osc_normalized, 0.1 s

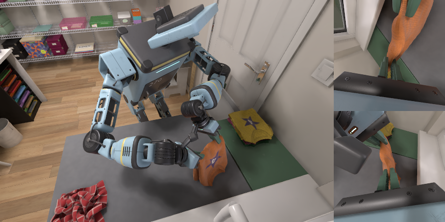R 583 -196 950, 26 73 -64, 95 -8 29, 7. L 586 -80 948, 58 30 -76, -81 5 -59, 9. Base. Camera 719 -510 1553, -51 46 -73, 67 74 0

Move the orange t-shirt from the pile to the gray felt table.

[-0.054, 0.003, -0.020, -0.003, -0.015, 0.009, 0.90, -0.056, 0.001, -0.022, -0.001, -0.008, -0.002, 0.84, 0.000, 0.000, 0.000]
